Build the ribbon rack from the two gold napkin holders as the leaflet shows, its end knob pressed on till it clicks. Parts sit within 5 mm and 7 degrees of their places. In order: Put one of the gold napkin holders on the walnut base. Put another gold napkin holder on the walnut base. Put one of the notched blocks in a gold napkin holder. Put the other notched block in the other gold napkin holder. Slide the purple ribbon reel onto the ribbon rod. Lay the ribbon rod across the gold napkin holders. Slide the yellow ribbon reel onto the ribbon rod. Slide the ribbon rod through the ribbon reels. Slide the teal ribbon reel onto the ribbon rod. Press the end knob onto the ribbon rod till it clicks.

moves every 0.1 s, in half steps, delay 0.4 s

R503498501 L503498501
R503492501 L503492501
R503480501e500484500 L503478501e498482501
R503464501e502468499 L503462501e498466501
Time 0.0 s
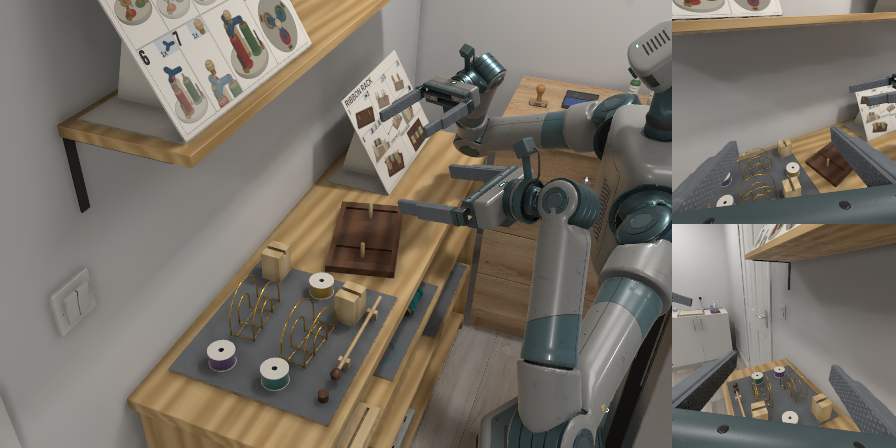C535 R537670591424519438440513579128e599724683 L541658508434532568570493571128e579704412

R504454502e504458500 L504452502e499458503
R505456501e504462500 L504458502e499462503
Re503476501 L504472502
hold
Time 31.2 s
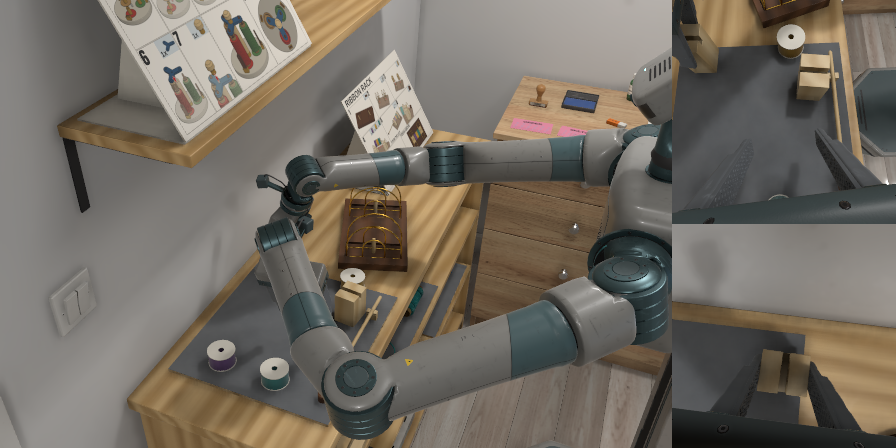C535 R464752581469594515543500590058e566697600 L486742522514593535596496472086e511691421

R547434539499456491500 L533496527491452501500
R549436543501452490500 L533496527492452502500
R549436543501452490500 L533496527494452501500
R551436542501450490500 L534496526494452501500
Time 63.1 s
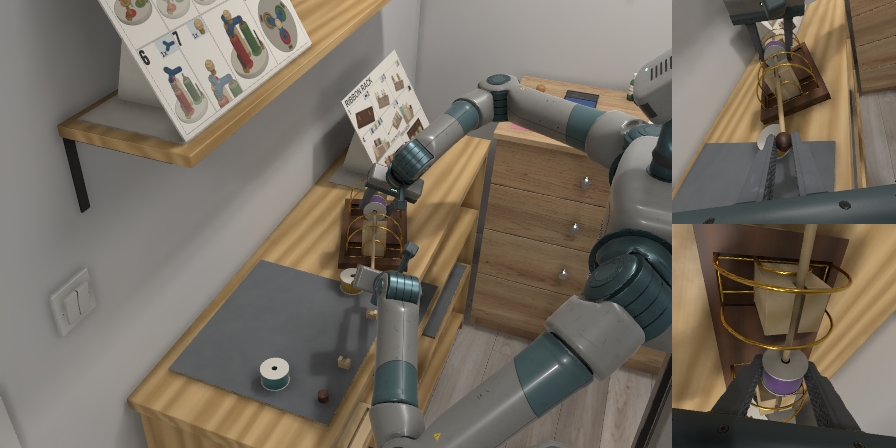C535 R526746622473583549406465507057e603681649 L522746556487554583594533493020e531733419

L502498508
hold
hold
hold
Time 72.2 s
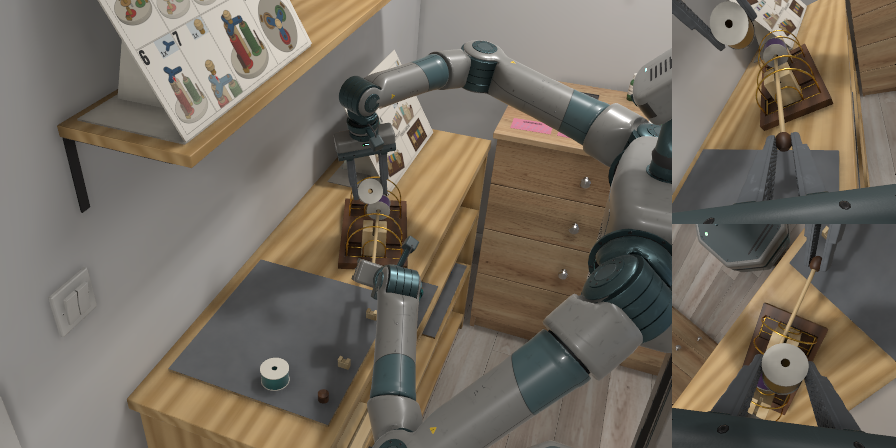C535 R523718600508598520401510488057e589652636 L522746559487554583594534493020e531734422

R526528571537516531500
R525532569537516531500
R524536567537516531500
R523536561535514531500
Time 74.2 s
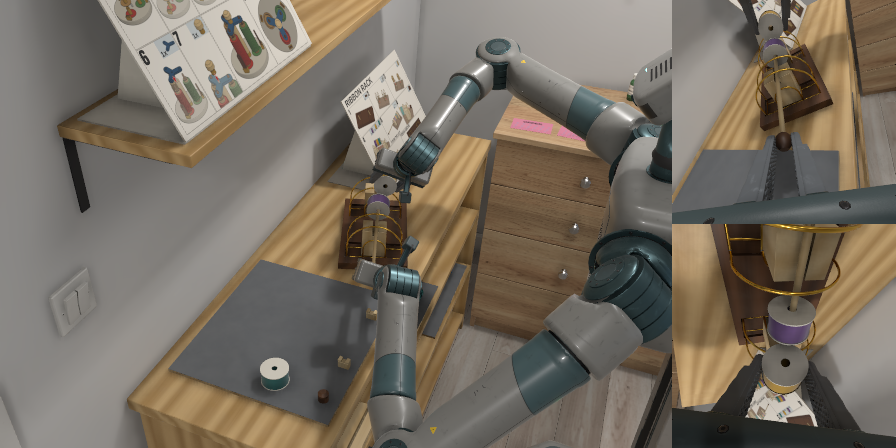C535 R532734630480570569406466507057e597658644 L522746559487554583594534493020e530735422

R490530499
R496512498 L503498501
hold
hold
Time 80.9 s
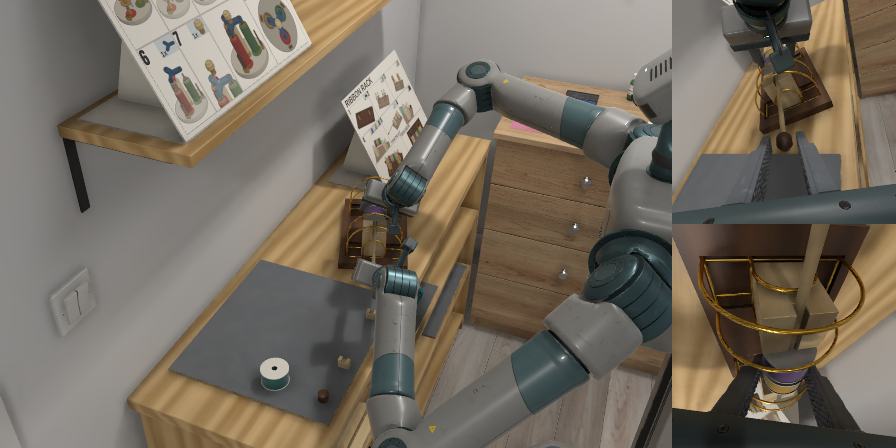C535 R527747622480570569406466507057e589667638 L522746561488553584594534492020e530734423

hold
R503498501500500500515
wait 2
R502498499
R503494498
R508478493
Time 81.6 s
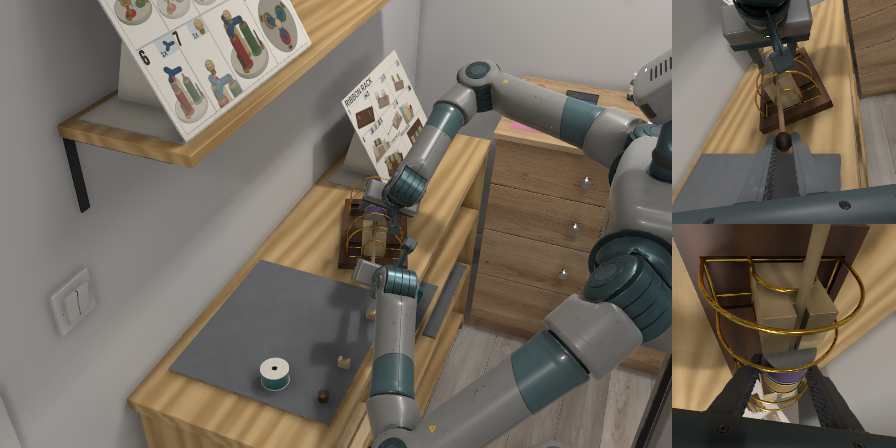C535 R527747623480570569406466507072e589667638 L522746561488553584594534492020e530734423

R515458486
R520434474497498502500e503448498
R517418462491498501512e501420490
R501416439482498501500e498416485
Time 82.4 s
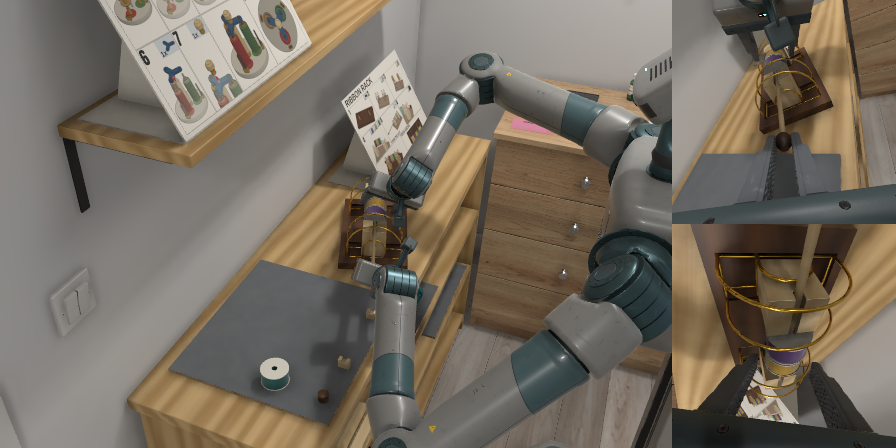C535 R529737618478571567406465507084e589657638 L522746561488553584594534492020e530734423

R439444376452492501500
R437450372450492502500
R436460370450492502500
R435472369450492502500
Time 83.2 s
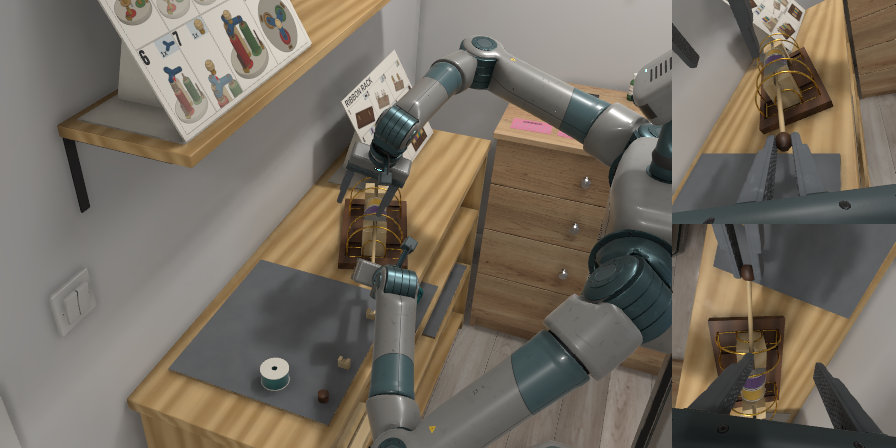C535 R513719582475593526406471515084e583651629 L522746561488553584594534492020e530734423

R433498361451492499500
R435504364451492499500
R437514368451492499500
R439534376451492499500
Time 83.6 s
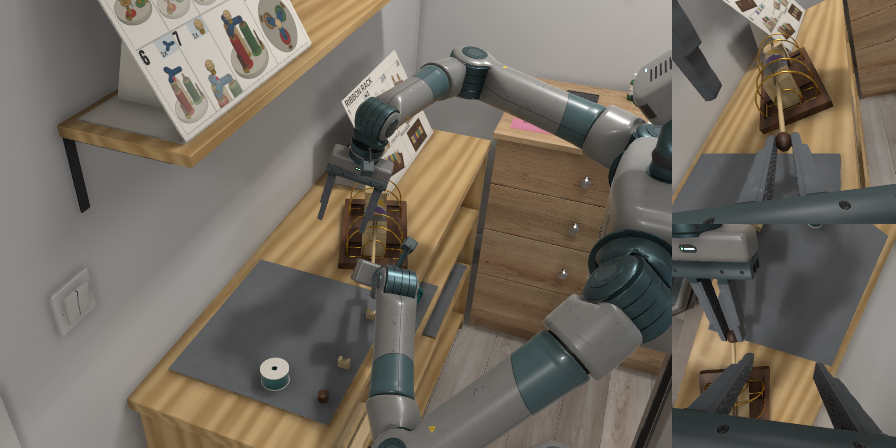C535 R502717560475597499405476519084e576656622 L522746561488553584594534492020e530734423

R444552384451492499500
R449572391451492499500
R452582396450494498500
R453588398450494498500
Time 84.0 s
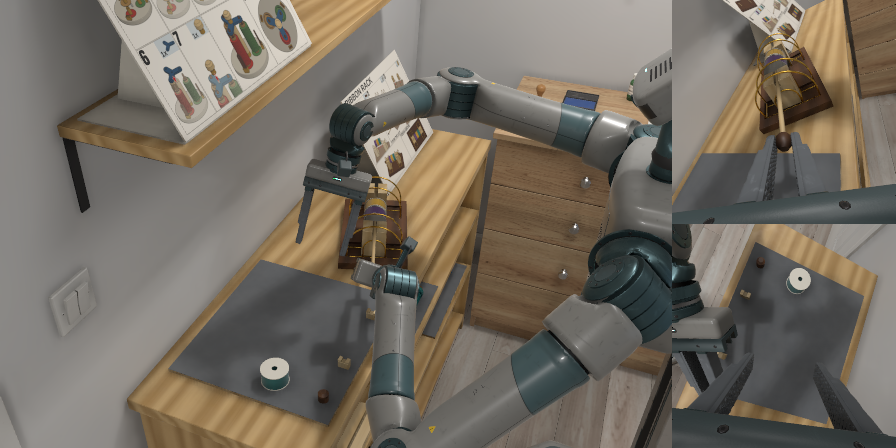C535 R491718538478593472404483520084e568667613 L522746561488553584594534492020e530734423

R454590400450494498500
R455588401452492498500
R458586406455492499500
R466572420462494499500
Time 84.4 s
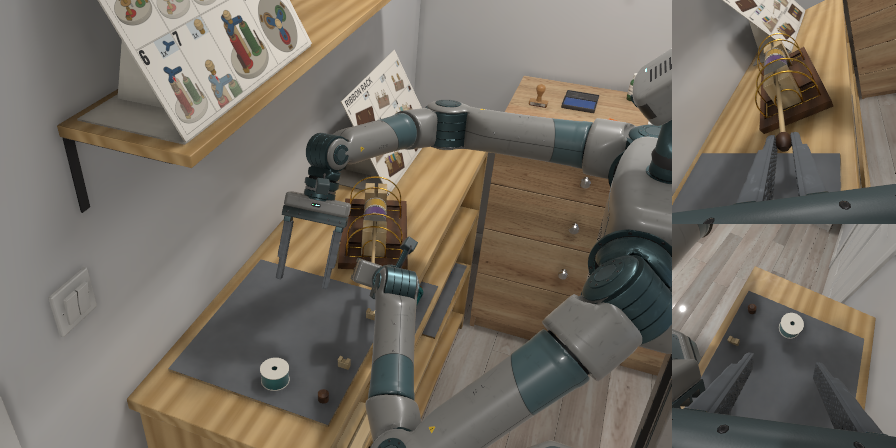C535 R482729520481582446402490519084e564685603 L522746561488553584594534492020e530734423

R475558438469496500500
R486536462481498500500
hold
hold
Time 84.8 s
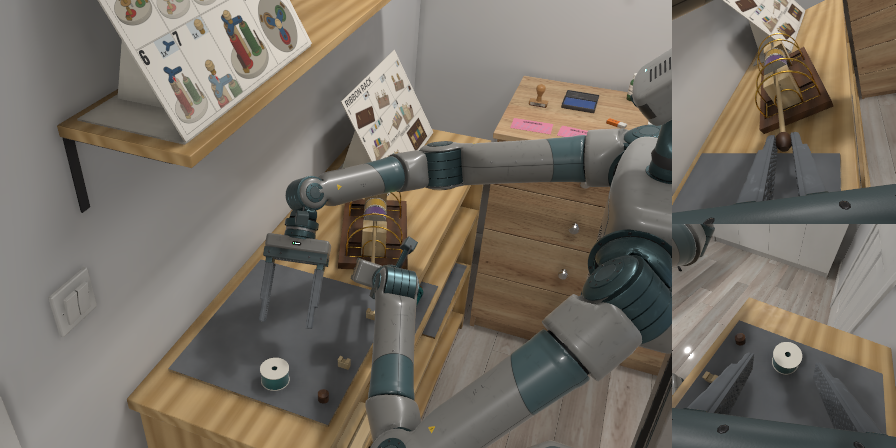C535 R474742505486566426401498516084e562701587 L522746561488553584594534492020e530734423

hold
hold
hold
hold
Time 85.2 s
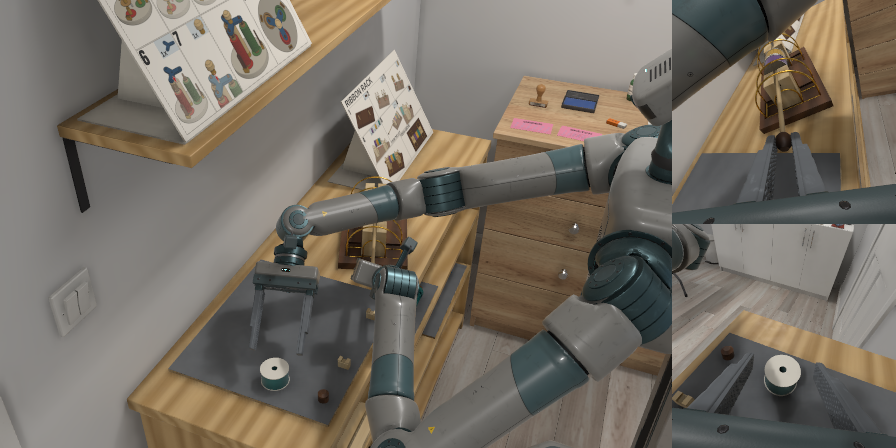C535 R472748498488557419401500515084e561705579 L522746561488553584594534492020e530734423

hold
R507498503
hold
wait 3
R501514495
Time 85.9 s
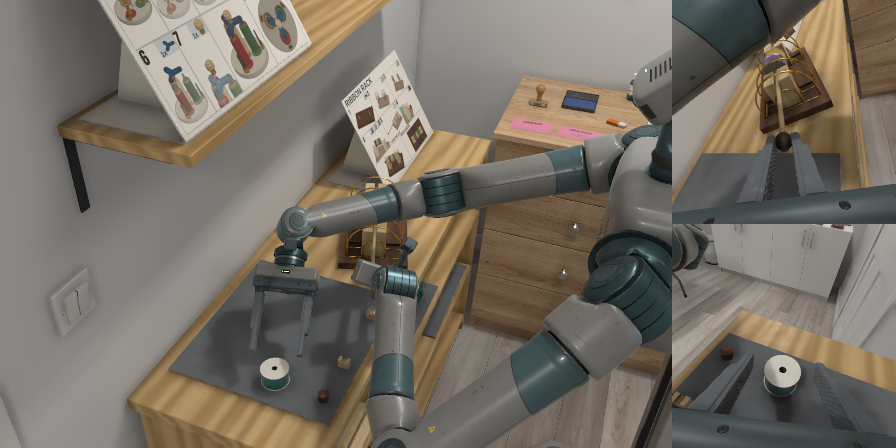C535 R472749498488558419401500515084e562705579 L522746561488553584594534492020e530734423

R499532487500502500500
R498548480
R498554478
R499550479
R500540484
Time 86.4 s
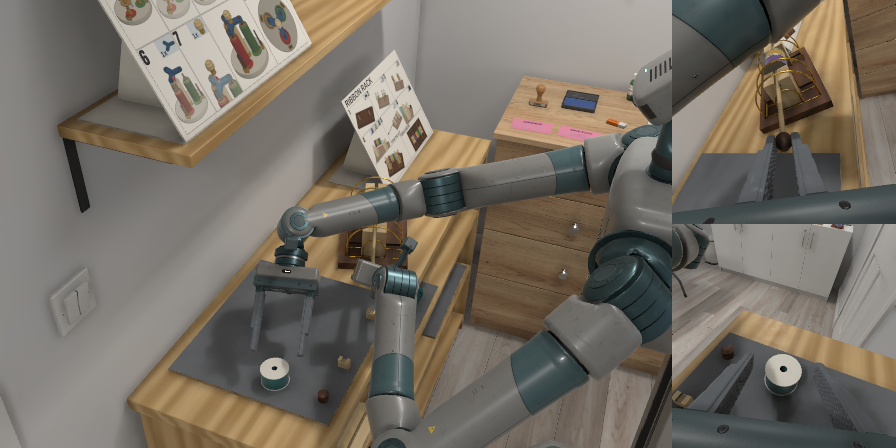C535 R472750498488558419401500515084e562706578 L522746561488553584594534492020e530734423

R503524489
hold
hold
R504498500500500500460
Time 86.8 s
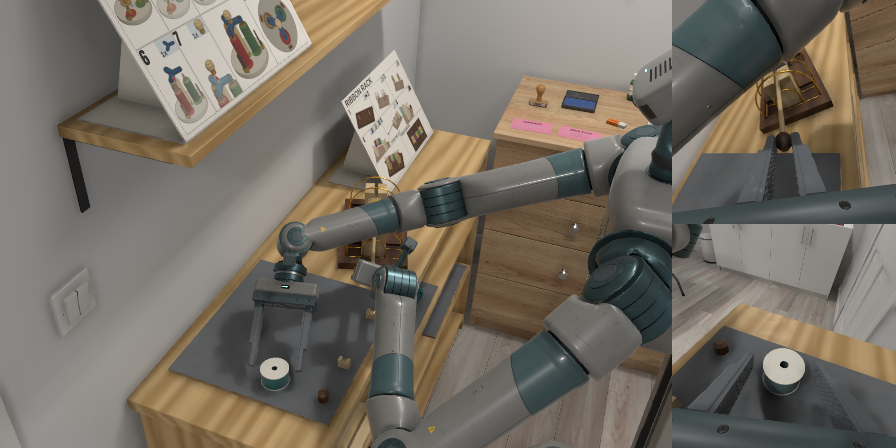C535 R471759494487557419401500516084e561708571 L522746561488553584594534492020e530734423

R504498502500500500460
R503496501500500500460
R504496502500500500490
R504496500498500501490
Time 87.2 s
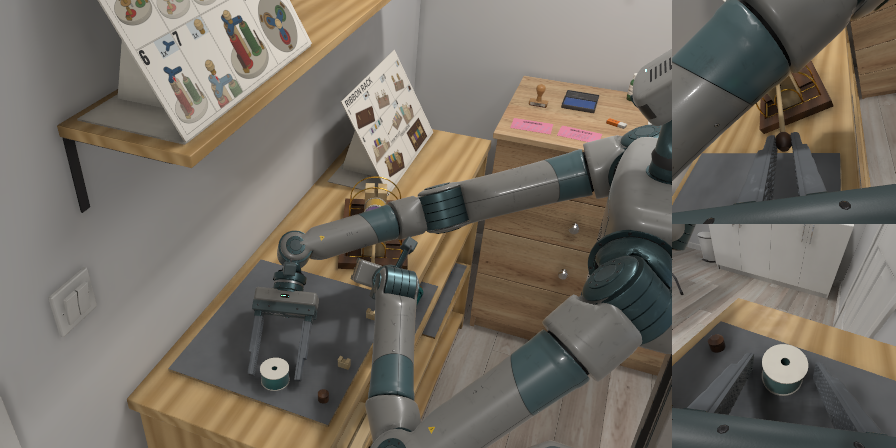C535 R471761493487558419401500516075e561709569 L522746561488553584594534492020e530734423

R505496501498500501490
hold
hold
hold
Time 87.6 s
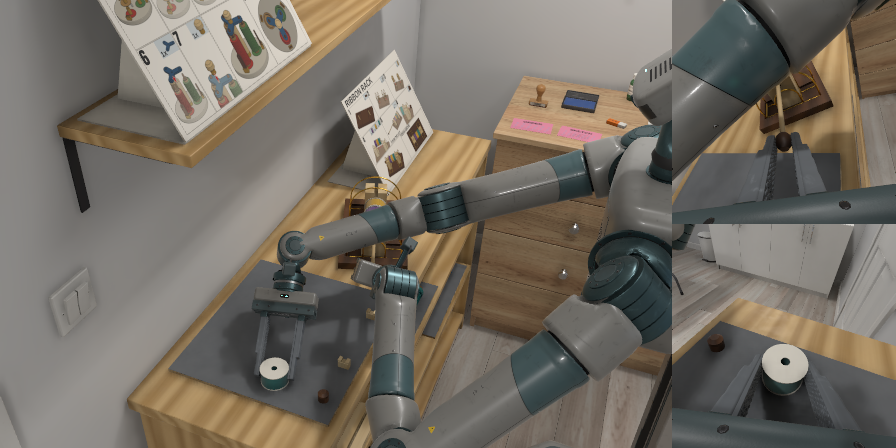C535 R471761493487558419401500516056e561709569 L522746561488553584594534492020e530734423

hold
hold
hold
hold
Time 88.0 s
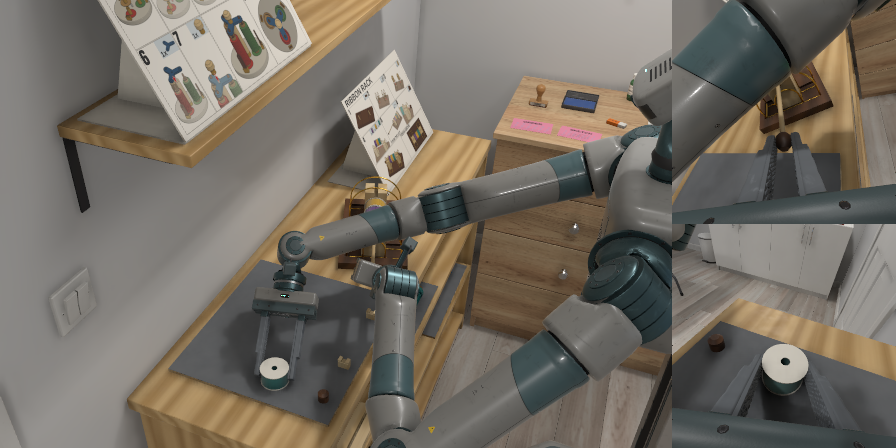C535 R471761493487557419401500516056e561709569 L522746561488553584594534492020e530734423

R504496500
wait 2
R504470502503500501500
R506442506
R508412514508502502500
R515396521511502503500
R520388533518504503500
R524384544524504502500
R528382558532506502500
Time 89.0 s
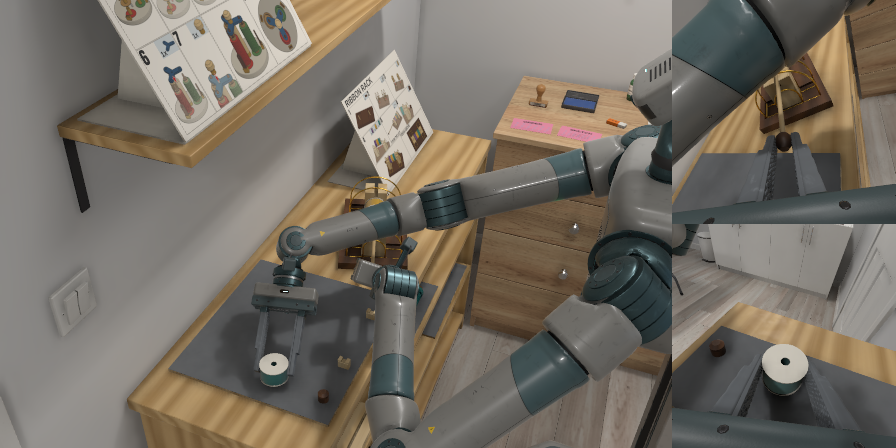C535 R471752494486559421401499517056e561707574 L522746561488553584594534492020e530734423

R533382571537506503500
R543390586542506503500
R549402601544506504500
R556422616544506504500
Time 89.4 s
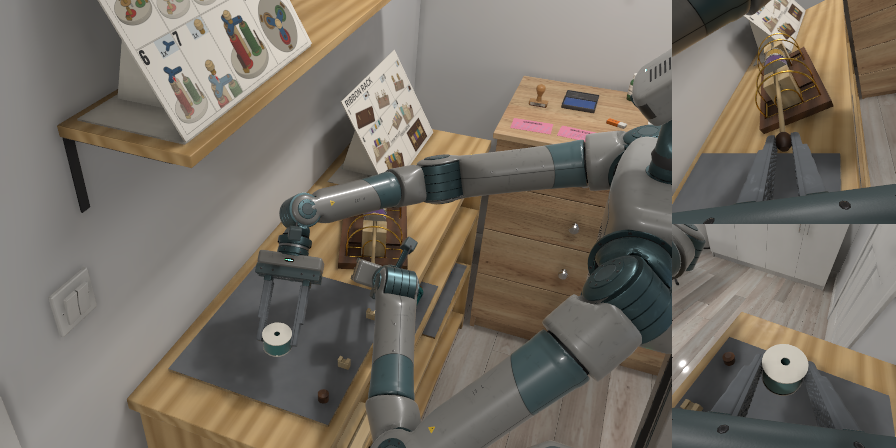C535 R474734501483569430402495519056e561695587 L522746561488553584594534492020e530734423

R561442629544506504500
R566464638543506502500
R569482643542506500500
R569492645542506500500
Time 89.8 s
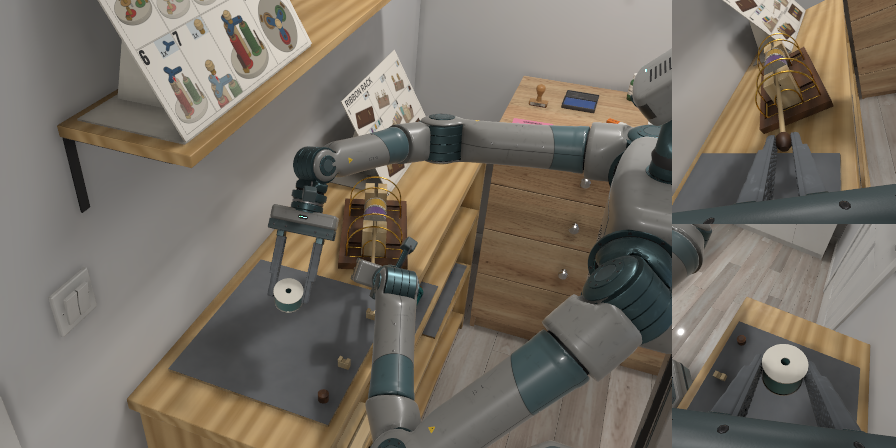C535 R480721515478582447403488521056e563677601 L522746561488553584594534492020e530734423

R569498645542506500500
R571500646540506501500
R571500646539506500500
R571500646539506500500e557458564
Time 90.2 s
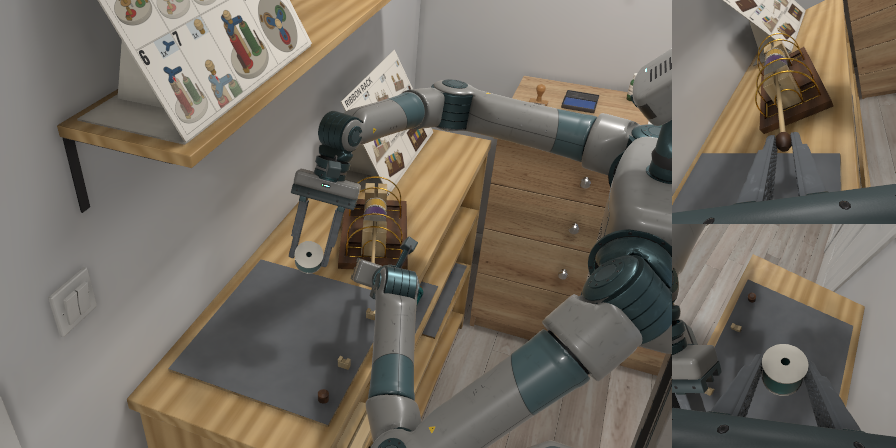C535 R490716537475591468404481521056e570665615 L522746561488553584594534492020e530734423

R571500646541506499500e556460558
R571500646541506499500e560462557
R571500646541506499500e561468555
R570498644540506497500e561470552
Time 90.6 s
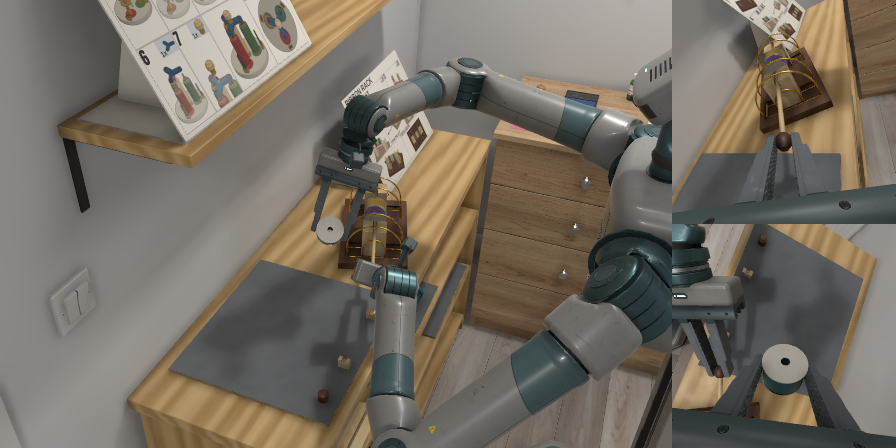C535 R501716560473596489405475520056e579658627 L522746561488553584594534492020e530734423

R570498644541506499500
R570502644541506499500
R570508644541506499500
R570520640541506499500
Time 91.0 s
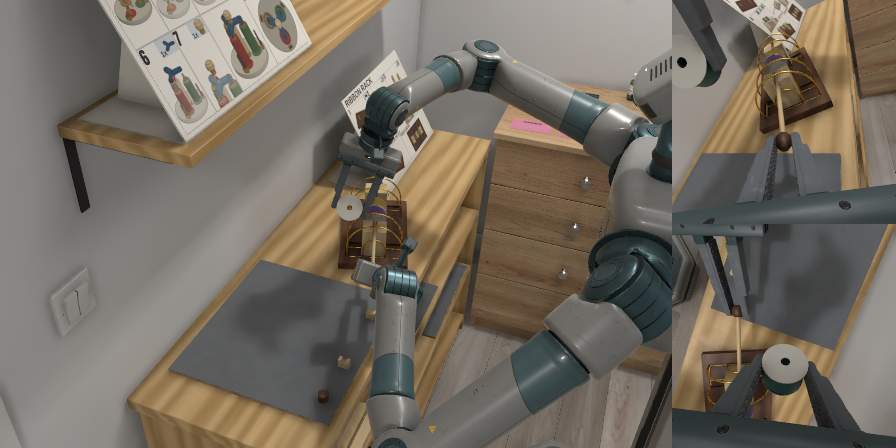C535 R511716583472595511406471517056e589652636 L522746561488553584594534492020e530734423

R568532636543506498500
R565548627541506499500
R559558618540508497500e532524525
R549558597534506498500
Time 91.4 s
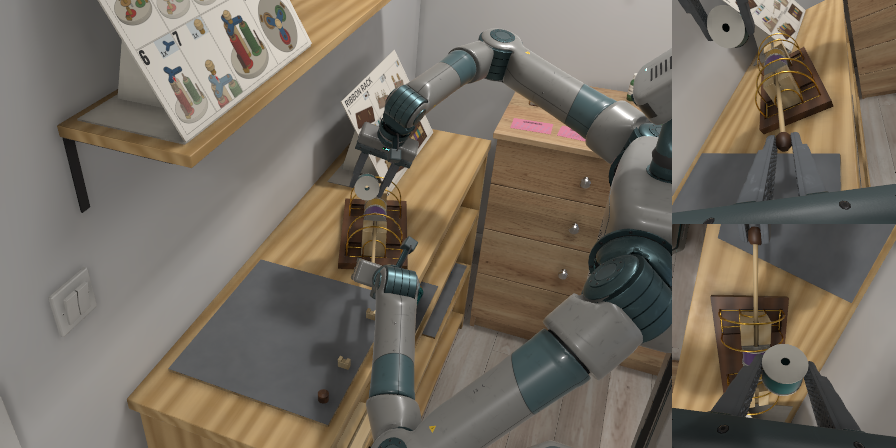C535 R522718607473590533406468513056e600650644 L522746561488553584594534492020e530734423

R537548573527506498500
R523530542516502500500
R514514520509502499500
R506504506 L502498499
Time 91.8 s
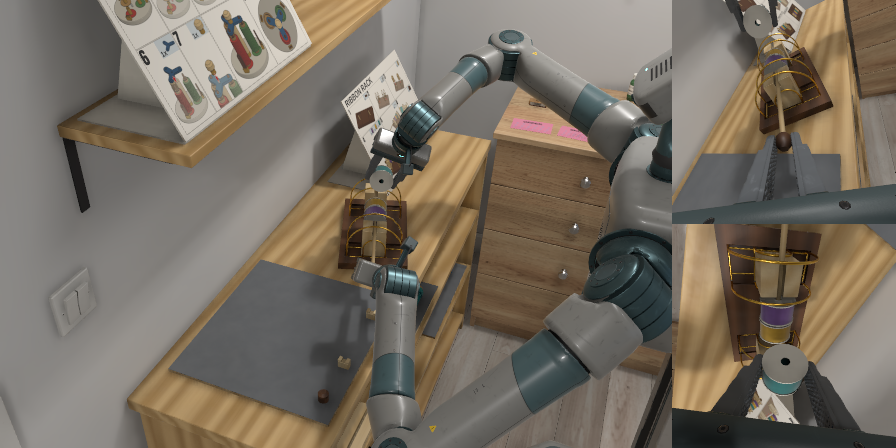C535 R532727628476580555406466508056e606653650 L522746561488553584594534492020e530734423

hold
hold
hold
hold
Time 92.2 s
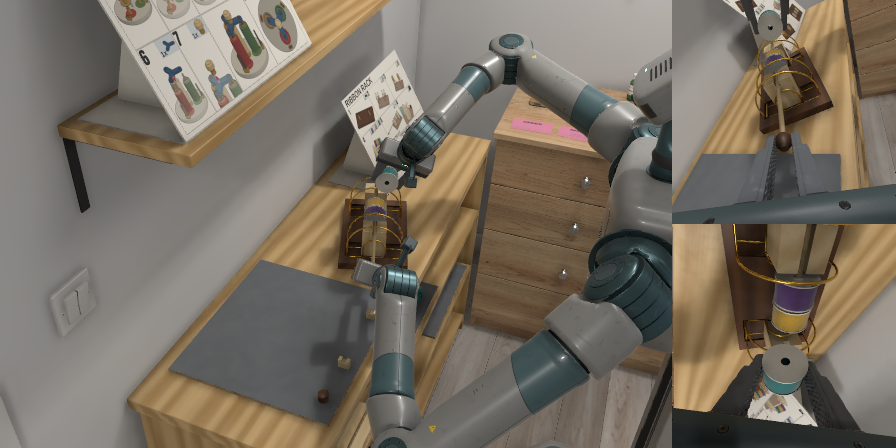C535 R534730632477577559406466507056e607656651 L522746561488553584594534492020e530734423

hold
R501500497
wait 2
R490520499
R481540500
R472562500500498500500
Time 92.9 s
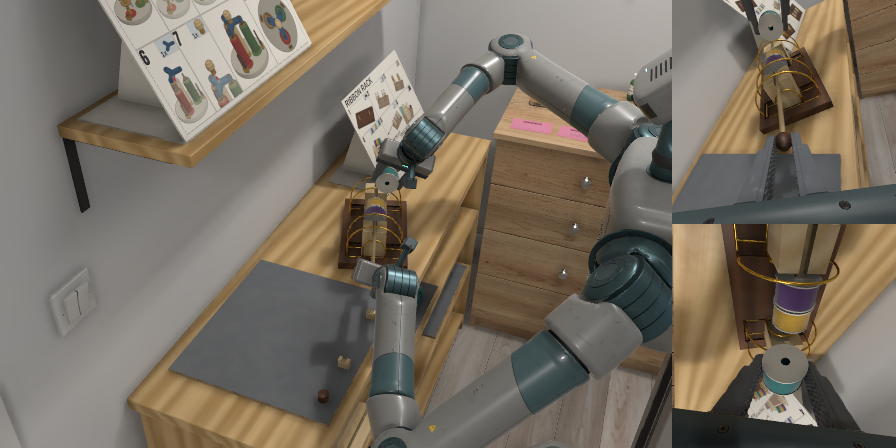C535 R534731632477577559406466508056e607656650 L522746561488553584594534492020e530734423

R471568501
R474568499
R478560499
R487540501
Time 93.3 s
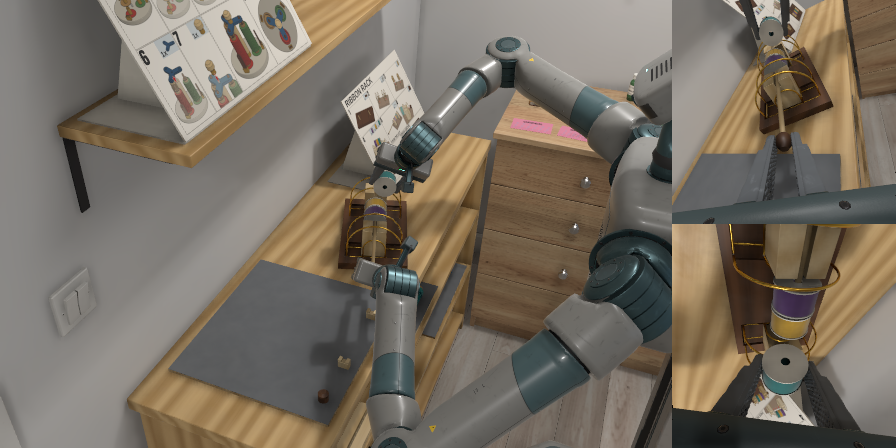C535 R531736632477577559406466508056e604659649 L522746561488553584594534492020e530734423

R493520500
hold
hold
hold
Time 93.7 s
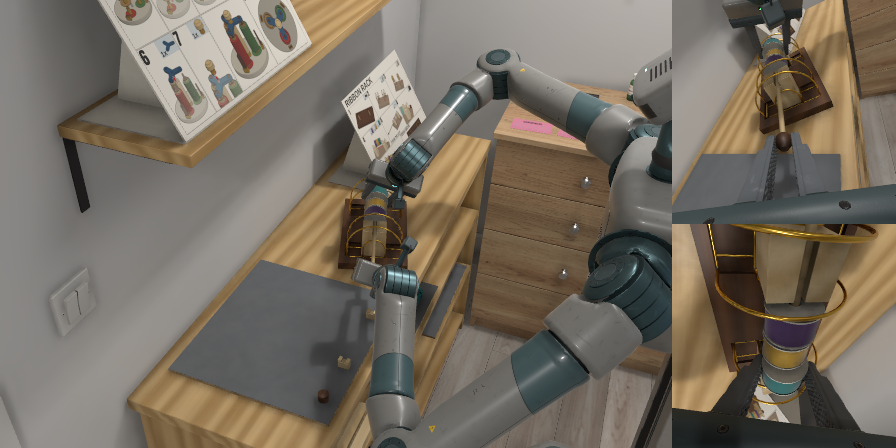C535 R527746632476577559406466507056e601665648 L522746561488553584594534492020e530734423

R503498498
R506498499499500503500 L501498502
R505498497 L502498508
R504498495 L503498517
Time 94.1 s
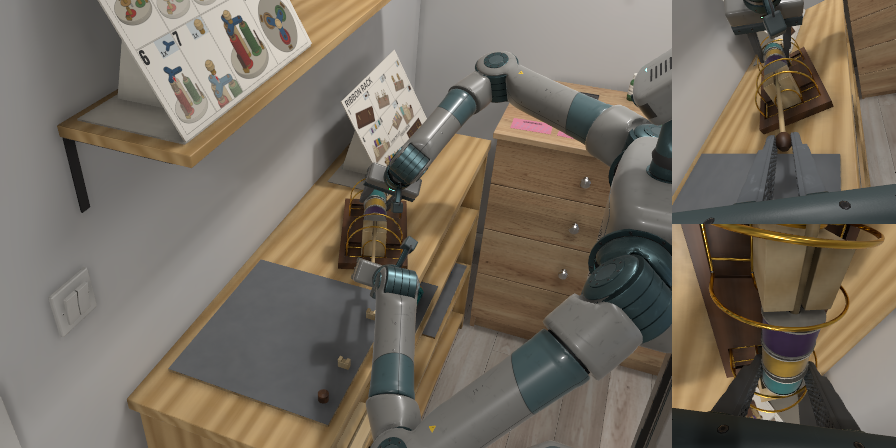C535 R527747632476577559406466507056e601666648 L522746561488553584594534492020e530734423

R501498495 L504498523
R501498495 L505498527
R501496495 L505498532
L505498539
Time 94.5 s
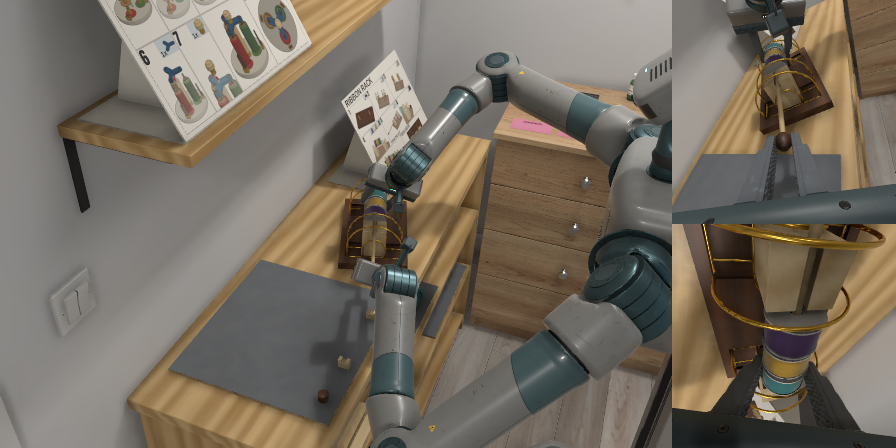C535 R527747632475577559407465507056e601666648 L522746562488553584594534492020e530734424

R501494497 L506496545
R501494497 L506496545
L506496541
L504496535
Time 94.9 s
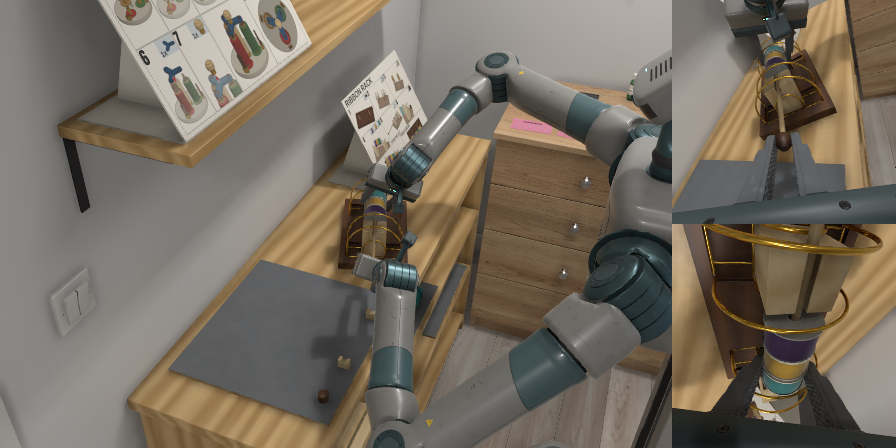C535 R527747631475577559407465507056e601666648 L523746568488553584594534492020e529736429

L505496532
L505498532
L506498541
L508498551
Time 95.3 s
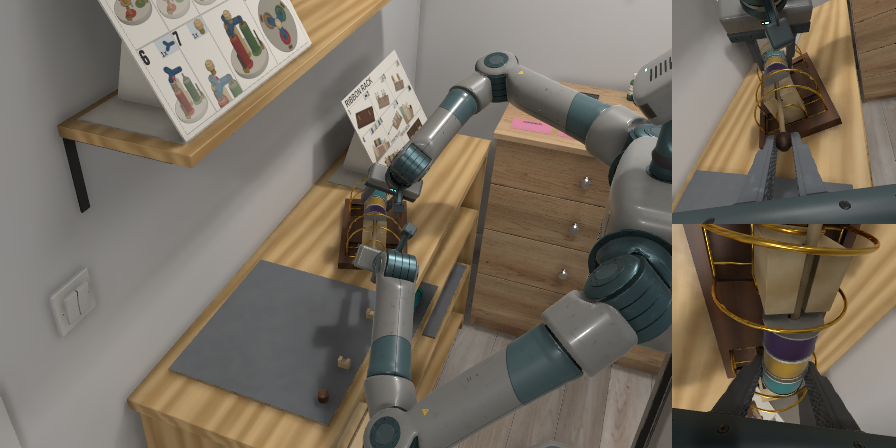C535 R527746631475577559407465507056e601666648 L523746574488553584594534492020e529737437

L507498559
L507498561
L507500554
L506500545
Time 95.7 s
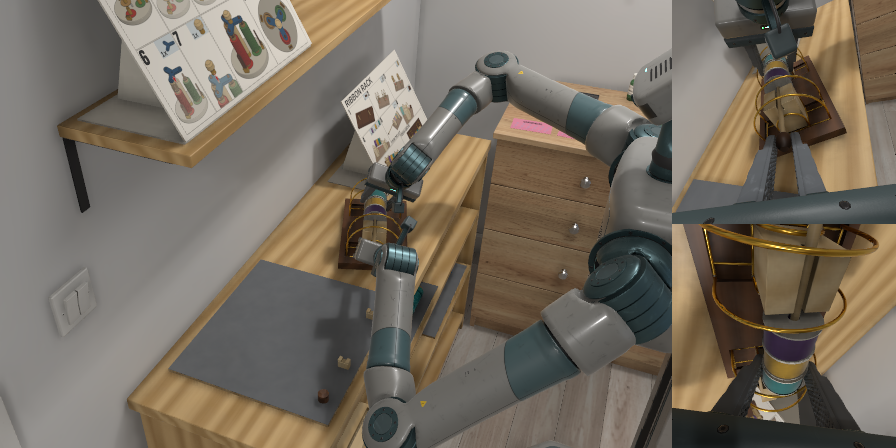C535 R527746631475577559407465507056e601666648 L524746581488553584594534492020e529738443

L505500527
R502498499
R502500503
R502502511
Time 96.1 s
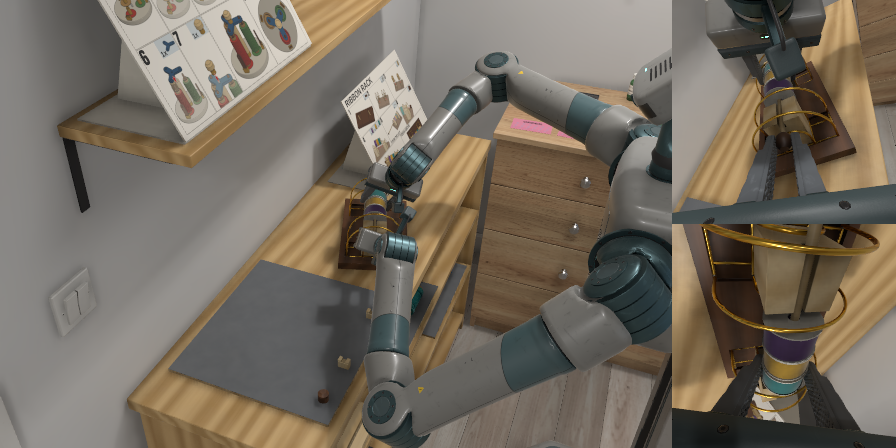C535 R527746631475577559407465507056e601666648 L524746590488553584594534492020e529739453

hold
hold
hold
hold
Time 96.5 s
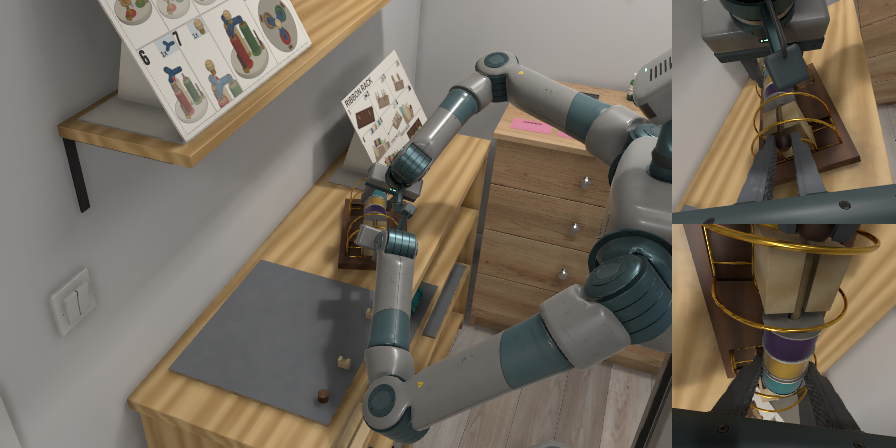C535 R527747632475577559407465507056e601666648 L524746591488553584594534492020e530739455

hold
hold
hold
hold
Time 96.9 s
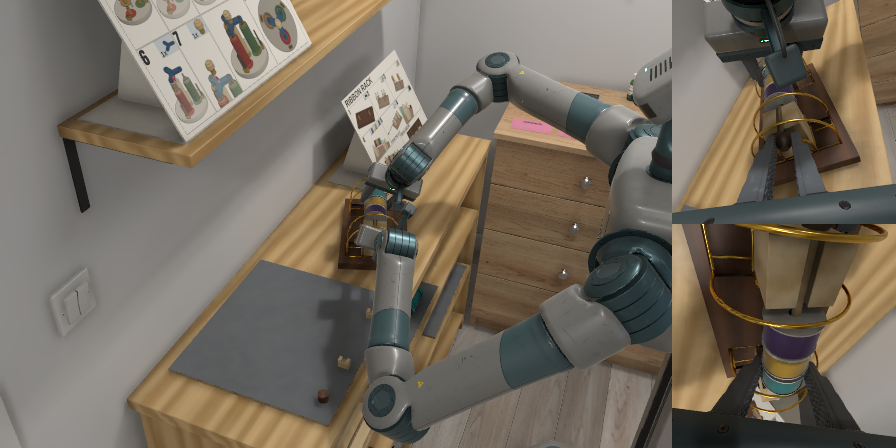C535 R527747633475577559407465507056e602666648 L525746591488553584594534492020e530739455

hold
R502498499500500500515 L501496497500500500525
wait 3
R506486494 L502492487
R513464490 L505480469e489488474
R519440477498500501500 L504468444
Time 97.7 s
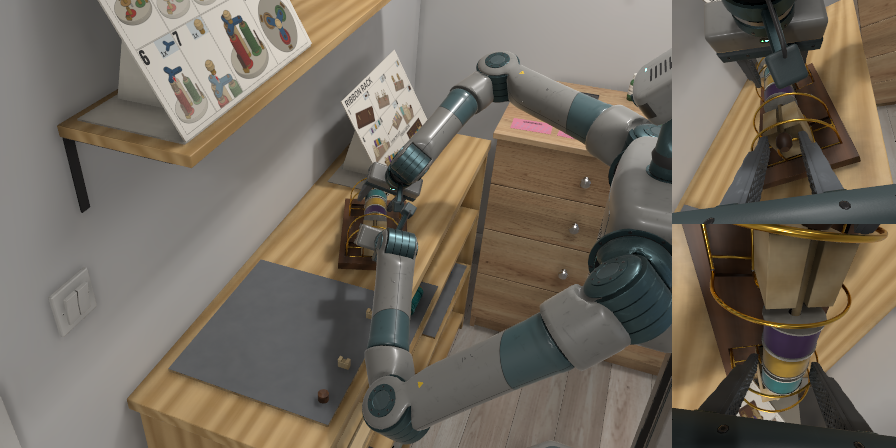C535 R527747633475577559407465507071e602666648 L525746591488553584594534492045e529739455

R522420459494500501500e506452499 L500462418
R512424430486500504479 L489464397500500500540
R496444400475500505500 L475474384
R478468373467498508500 L460486375
